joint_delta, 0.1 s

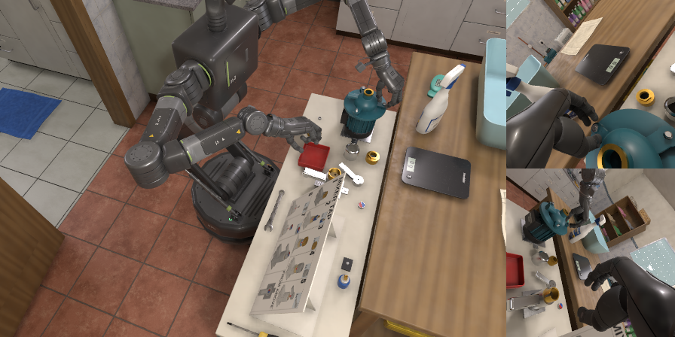R joints 110 70 -99 132 70 -38 11, 435 -155 1064, 46 8 -88, 45 84 31, 35, tips 15 22 124, 23 72 126, 6 72 125, -10 40 66, -21 39 59. L joints 116 48 -121 100 75 -47 48, 559 228 976, 0 1 -100, -98 19 0, 20, tips 14 -29 125, 24 -64 125, 6 -64 125, -10 -41 64, -22 -39 58. Torso joints 284. Base. Camera 708 -831 1976, -33 46 -82, 85 53 -4

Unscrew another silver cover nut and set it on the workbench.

R500500500500500500500501t500499500m500500500r499500500l500499500 L457527550437704550113499t500500500i500500500m500500500r500501501l500500500
